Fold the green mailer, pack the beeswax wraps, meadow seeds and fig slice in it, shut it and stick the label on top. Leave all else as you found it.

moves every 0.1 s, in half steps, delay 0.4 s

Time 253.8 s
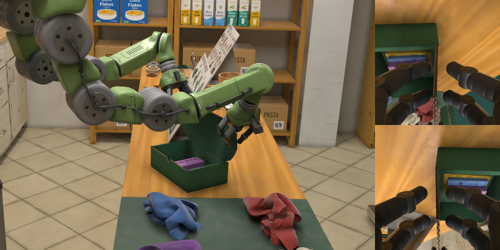C519 R539648651480586547415509448022t519481647i518518646m482518646r482482646e483608589 L502649712534585460585491552016t518517645i518485645m482485645r482515645e423608686

Re503510500
hold
hold
hold
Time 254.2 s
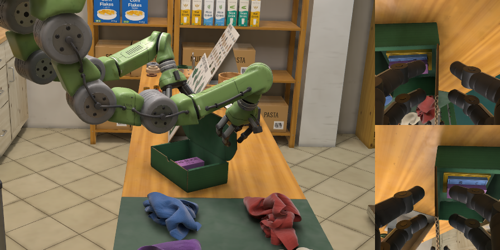C519 R539648651480586548415509448026t519479647i518521646m482521646r482479647e483610589 L502648712534585460585491552026t518521646i518479647m482479647r482521646e423608686

hold
hold
R499498496 L500498497
hold
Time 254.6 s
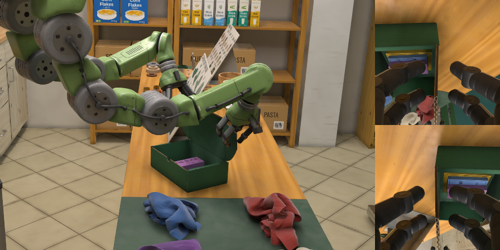C519 R539648651480586548415509448026t519479647i518521646m482521646r482479647e483610589 L502648712534585460585491552026t518521646i518479647m482479647r482521647e423608686

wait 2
Rt500505500i500496500m500496500r500505500 Lt500495500i500505500m500505500r500495500
hold
Rt500505500i500496500m500496500r500505500 Lt500495500i500505500m500505500r500495500
Rt500505500i500496500m500496500r500505500 Lt500495500i500505500m500505500r500495500
Rt500505500i500496500m500496500r500505500 Lt500496500i500505500m500505500r500495500
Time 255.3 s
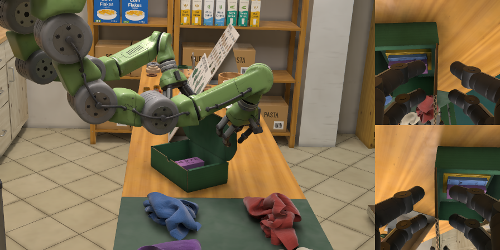C519 R539648651480586548415509448026t519479647i518521646m482521646r482479647e483610589 L502648711534585460585491552026t518521646i518479647m482479647r482521647e423608686

Rt500505500i500496500m500496500r500505500 Lt500495500i500505500m500505500r500495500
Rt500505500i500495500m500496500r500505500 Lt500495500i500505500m500505500r500495500
Rt500505500i500495500m500496500r500505500 Lt500495500i500505500m500505500r500495500
Rt500505500i500495500m500495500r500505500 Lt500495500i500505500m500505500r500495500
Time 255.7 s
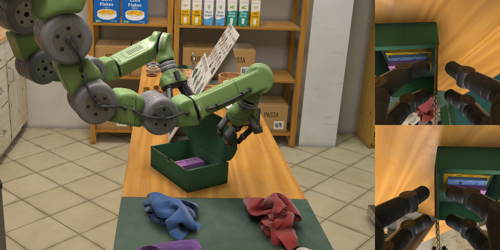C519 R539648651480586548415509448015t519485647i518516646m482516646r482485647e483610589 L502648711534585460585491552014t518515646i518484647m482485647r482516647e423608686

Rt500505500i500495500m500495500r500505500 Lt500496500i500506500m500501500r500495500
Rt499500500i500499500m500495500r500501500 Lt500491495i500515493m500515493r500486493
Rt500505498i500494498m500494498r500507497 Lt500480487i500530480m500531480r500471481
Rt500517491i500477487m500478488r500524486 Lt500471479i500542466m500542467r500460468
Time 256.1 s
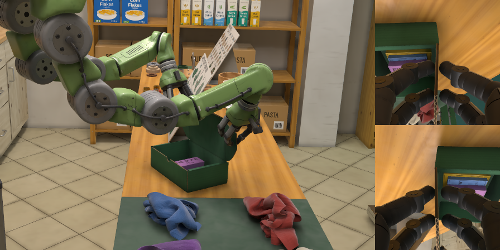C519 R539648651480586548415509448003t519491647i518511646m482512646r482491647e483610589 L502648711534585460585491552002t518508646i518490647m482490647r482510647e423608686

Rt500527483i500463475m500465475r500538473 Li500540469m500541469r500462470
Rt500530479i500459468m500460468r500542467 Lt500472481m500540470
Ri500459469m500460469r500541468 Lr500463471
hold
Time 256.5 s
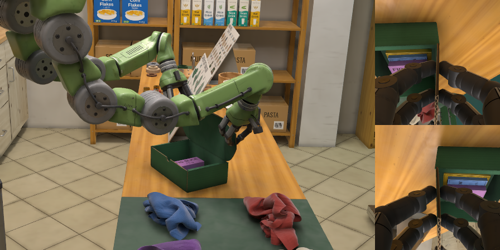C519 R539648651480586548415509448000t518494647i518508647m482508647r482494647e483610589 L502648711534585460585491552000t518506645i518494646m482493646r482505646e423608686

Rr500540469
L497498500
R497498497501506502500 L496498498500494500500
R493498495501520502500 L492498496499480498500
R489498493501532502500 L488500492497468500500
R484500493504536502500 L486500489497464500500
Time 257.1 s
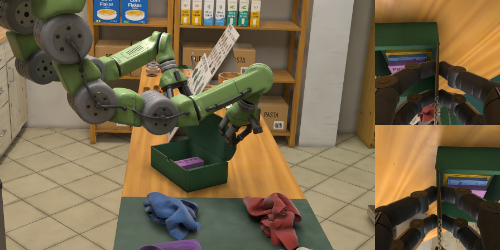C519 R539648651480586548415509448000t518496646i518508646m482507646r482495646e483610589 L502648711534585460585491552000t518506645i518494646m482493646r482505645e423608686

R484500493504536502500 L486500489496464498500
R485500494503536503500 L488500489496464498500
R486500496503536503500 L491500489497464497500
R485500497504536502500 L491500486499464498500
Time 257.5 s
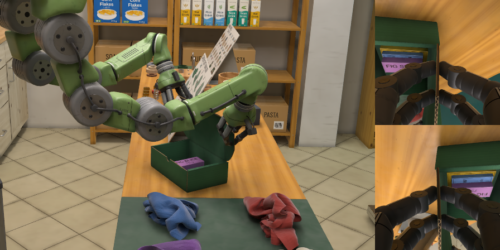C519 R538648650487585551408509462000t518496646i518508646m482507646r482495646e480614587 L501648711540585465575491565000t518506645i518494646m482493646r482505645e420613684

R485500497504536502500 L491498486496464498500
R483498498504536502500 L491498486496464498500
R483498498503536503500 L493500485497464497500
R483500501503536503500 L493500485497464497500
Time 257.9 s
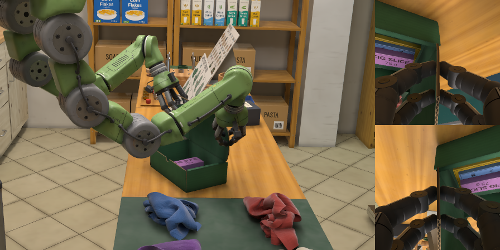C519 R536649649502583555401508490000t518496646i518507646m482507646r482495646e471627584 L499649709550584477553492584000t518506645i518494646m482493646r482505645e413627677

R484500503504536502500 L493500485496464498500
R485500504504536502500 L496498485496464498500
R485500504504536502500 L497498484497464497500
R485500504503536500500 L499500483497464497500
